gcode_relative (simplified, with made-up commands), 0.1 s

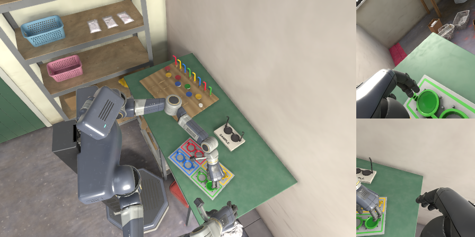R 421 -397 308, 1 39 -92, 100 6 3, 96, tips 15 -12 123, 21 106 124, 4 106 125, -13 107 122, -28 104 102. L 496 -205 59, 0 0 -100, -9 100 0, 54, tips 15 -14 124, 23 -83 125, 7 -82 125, -10 -40 66, -22 -39 60. Base. Camera 214 -544 1274, 14 53 -83, 97 -26 0

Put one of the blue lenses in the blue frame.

T2 G91 G1 X2.9 Y22.6 Z1.6 A0.2 B0.0 C3.3 S54.1
